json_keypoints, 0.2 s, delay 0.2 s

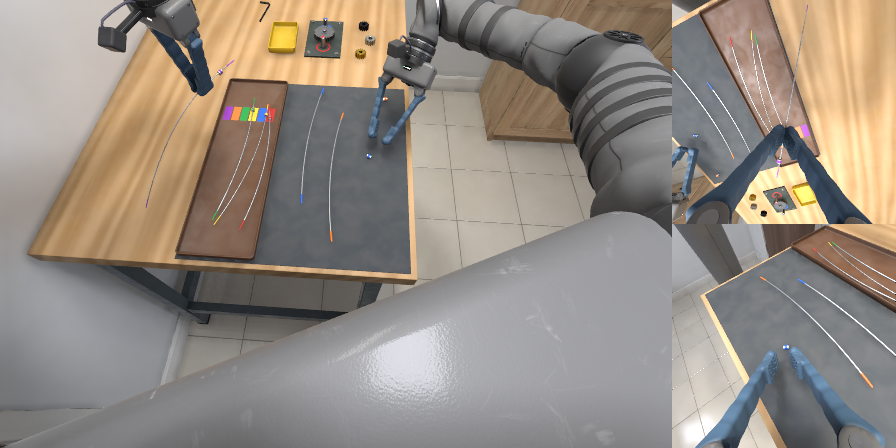R 525 -299 44, -40 55 -73, 81 59 0, 18. L 640 23 184, 5 -7 -100, 82 57 0, 0. Camera 80 -23 605, 43 -17 -89, -36 -93 0
{"right": {"points": [573.1, -365.4, 131.6, 509.6, -310.1, 43.9, 540.4, -287.8, 43.9]}, "left": {"points": [633.6, 31.5, 303.6, 647.9, 28.7, 184.0, 631.4, 17.4, 184.0]}}

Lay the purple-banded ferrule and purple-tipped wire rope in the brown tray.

{"right": {"points": [580.0, -366.3, 131.3, 516.0, -311.8, 43.6, 546.6, -289.2, 43.6]}, "left": {"points": [644.0, 41.3, 303.6, 658.7, 41.3, 184.1, 644.8, 26.9, 184.1]}}
